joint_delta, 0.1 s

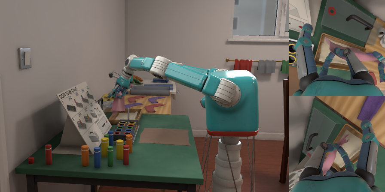R joints 98 33 -65 45 79 -80 -142, 705 -171 173, 39 6 -92, -92 10 -38, 0, tips 0 -2 120, 75 0 122, 0 11 120, -76 0 122. L joints 114 19 -96 47 -81 68 39, 667 18 171, 46 -2 -89, 86 -23 45, 0, tips 0 -1 121, 76 0 122, 0 -14 121, -76 0 122. Torso joints 313. Base. Camera 84 1556 481, 25 -95 -19, -97 -26 1

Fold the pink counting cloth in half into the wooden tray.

R495474498454491525478501t500519484i501500500m500473477r500500500 L486491492487484474501500t500481485i500500500m500527481r500500499 B500500500
